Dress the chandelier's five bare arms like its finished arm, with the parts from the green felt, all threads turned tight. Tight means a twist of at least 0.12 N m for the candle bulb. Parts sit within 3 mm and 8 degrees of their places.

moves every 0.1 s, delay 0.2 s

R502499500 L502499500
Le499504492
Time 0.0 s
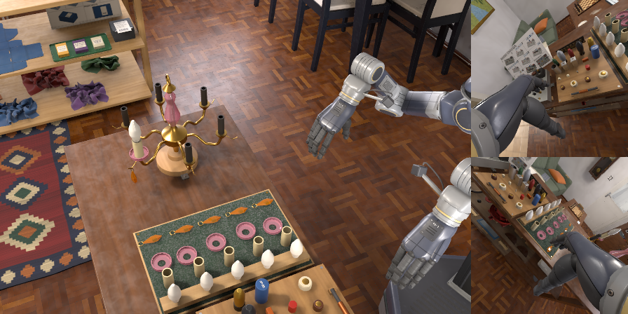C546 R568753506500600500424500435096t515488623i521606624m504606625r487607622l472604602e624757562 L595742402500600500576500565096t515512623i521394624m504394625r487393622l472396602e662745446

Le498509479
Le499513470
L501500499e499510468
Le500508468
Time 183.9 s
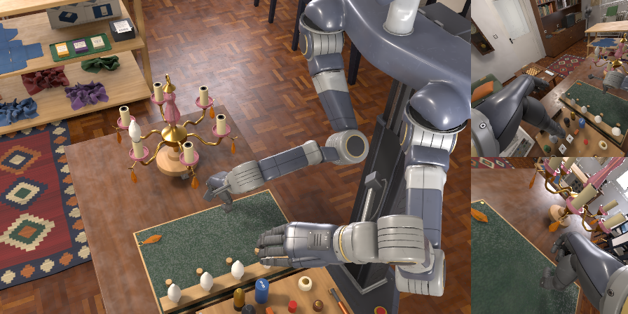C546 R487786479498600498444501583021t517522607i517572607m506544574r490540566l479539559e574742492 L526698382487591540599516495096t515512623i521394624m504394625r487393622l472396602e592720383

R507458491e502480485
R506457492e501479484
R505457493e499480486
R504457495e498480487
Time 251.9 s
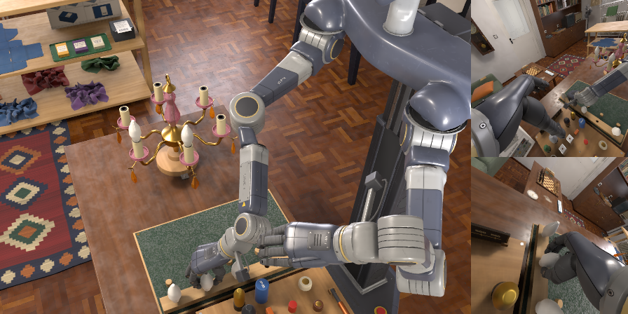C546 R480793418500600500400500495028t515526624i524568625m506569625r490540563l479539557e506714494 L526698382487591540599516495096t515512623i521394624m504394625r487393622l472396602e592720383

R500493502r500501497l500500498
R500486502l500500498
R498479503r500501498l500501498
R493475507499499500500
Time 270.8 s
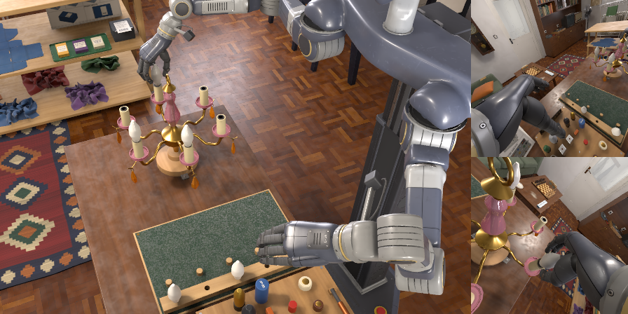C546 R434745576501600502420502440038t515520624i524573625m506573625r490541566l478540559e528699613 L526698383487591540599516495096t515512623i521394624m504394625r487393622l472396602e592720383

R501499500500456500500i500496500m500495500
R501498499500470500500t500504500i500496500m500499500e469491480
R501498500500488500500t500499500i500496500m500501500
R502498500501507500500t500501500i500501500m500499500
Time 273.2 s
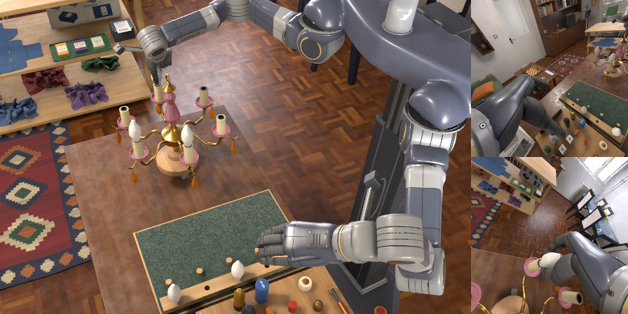C546 R434746576500600502498498600025t515526624i524567625m506567625r490542556l478542551e499689592 L526698383487591540599516495096t515512623i521394624m504394625r487393622l472396602e592720383

R502498501500474499500t500497500i500503500m500503500e513489514
R502499501500457499500t500496500i500504500m500505500r500499502l501500501
R502499500500449499500r500499504l501499503
R502499500499447499500m500502499r500501505l501498506
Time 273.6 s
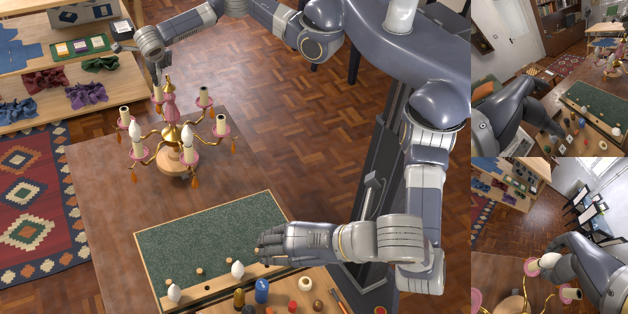C546 R434746576500600502491498600032t515523624i524570625m506570626r490541556l478541551e500683593 L526698383487591540599516495096t515512623i521394624m504394625r487393622l472396602e592720383

R501500500499447499500r500500506e542501531
R501500500499447499500
R501499500499451500500r500499503l500500503e534506519
R501499500499458500500r500500502l500500502
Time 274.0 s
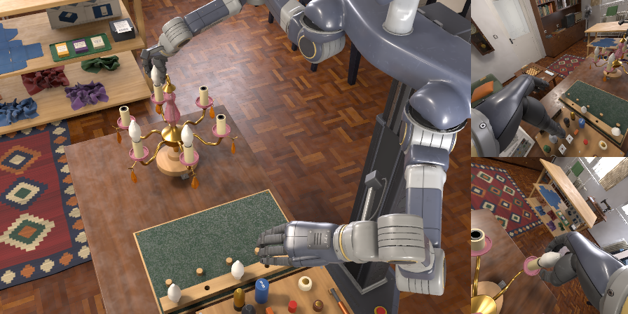C546 R435746576501600502422500563038t515520624i524573625m506574625r490541562l479539556e516682607 L526698383487591540599516495096t515512623i521394624m504394625r487393622l472396602e592720383

R500499500499462500500
R500499501499463500500r500500501l500500501
R500499501499463500500
R500499501499463500500
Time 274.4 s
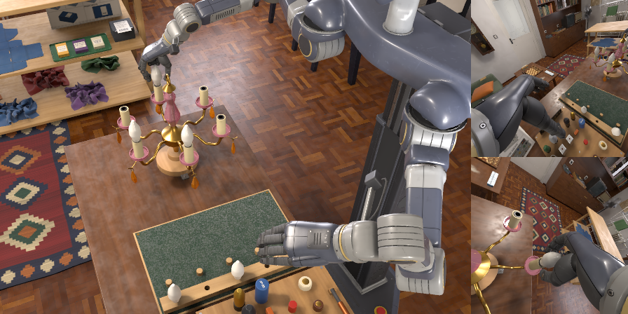C546 R435746575501600502400501500038t515520624i524573625m506574625r490540565l478539559e528686614 L526698383487591540599516495096t515512623i521394624m504394625r487393622l472396602e592720383

R501499501500461500500
R501499500500459500500e480531489
R501500500500456499500t500504500i500495500m500496500
R501501500500451499500
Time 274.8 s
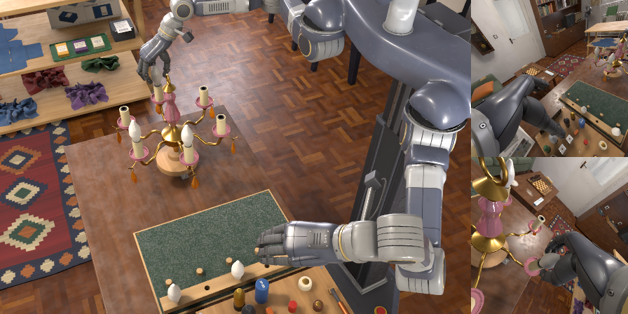C546 R434745576501600502416502445038t515520624i524573625m506574625r490540566l478539560e529696614 L526698383487591540599516495096t515512623i521394624m504394625r487393622l472396602e592720383

R501499500500452499500t500504500i500495500m500496500
R501499500500464499500t500503500i500495500m500496500
R501498500500478500500t500498500m500496500
R502498500501489500500t499500500i500499500m500501500
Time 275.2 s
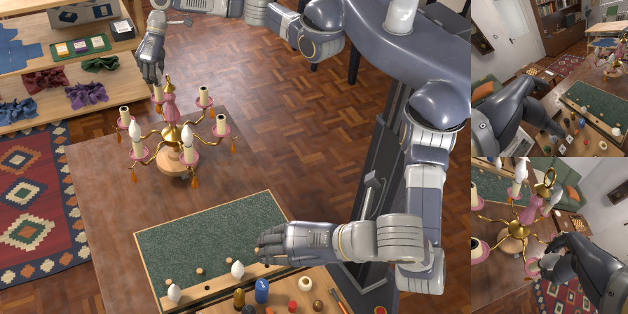C546 R434746576501600501472501404030t515523624i524568625m506570625r490540566l478539560e514702605 L526698383487591540599516495096t515512623i521394624m504394625r487393622l472396602e592720383

Rt500510498i499496499m500498499r500500499l501500499
Rt501520495i499493497m500493497r500500497l501500497
Rt502519495i499492497
R501499499500503500500t502516496i499492498m500493498r500500497l501500497
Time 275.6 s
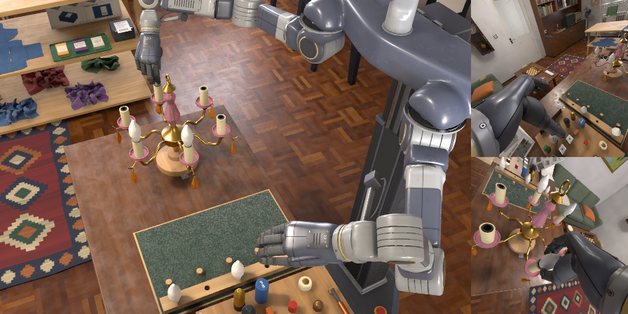C546 R434746576501600501493501400029t515523624i524566625m506568625r490540566l479539559e508701601 L526698383487591540599516495096t515512623i521394624m504394625r487393622l472396602e592720383

R501498499500510501500r500500497l501501497e509498508
R501498499501521501500r500500497
R501499500501537501500r500500497l500500498
R501499500500548501500r500500497l500500498e539506523
